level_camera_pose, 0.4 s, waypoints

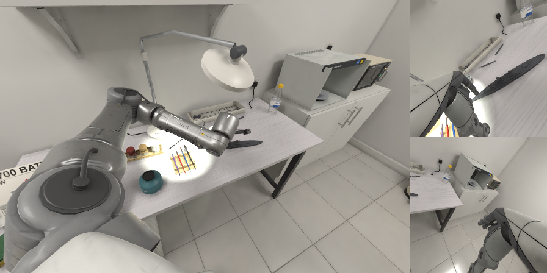R 559 272 196, 0 100 0, 57 0 82, 104, tips 9 -10 133, 25 112 135, 7 113 135, -11 113 131. L 64 515 516, 0 100 0, 18 0 -98, 46, tips 12 -8 133, 16 -94 134, 7 -47 81, -11 -43 71. Base. Head 34 41. Camera 629, 0 66 75, 100 0 0
R640568299500600500557500582104t500500500i500500500m500500500r500500500 L516629379500600500518500402046t500500500i500500500m500500500r500500500 B500500500 E500500

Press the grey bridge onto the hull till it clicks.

done
